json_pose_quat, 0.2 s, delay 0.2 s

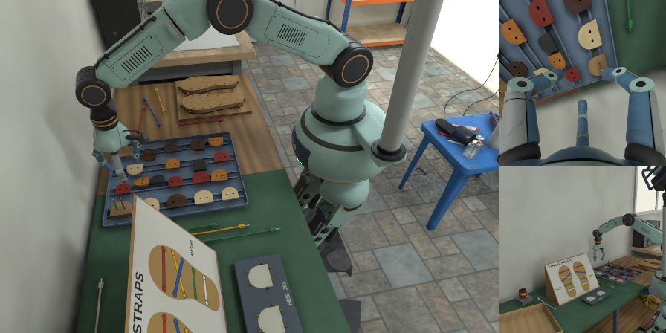R 633 54 144, 0 0 -100, 81 58 0, 66, tips 0 -41 146, 36 20 147, -36 20 147. Base. Camera 460 800 797, -18 -70 -69, -97 24 0
{"arm": {"position": [0.633, 0.054, 0.144], "rotation": [0.001, -0.456, -0.890, 0.002], "gripper": 0.066, "thumb": [0.000, -0.041, 0.146], "index": [0.036, 0.020, 0.147], "middle": [-0.036, 0.020, 0.147]}, "base": [0.000, 0.000, 0.000]}

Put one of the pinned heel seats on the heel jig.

{"arm": {"position": [0.665, 0.082, 0.102], "rotation": [0.000, -0.520, -0.854, -0.001], "gripper": 0.067, "thumb": [0.000, -0.042, 0.147]}}
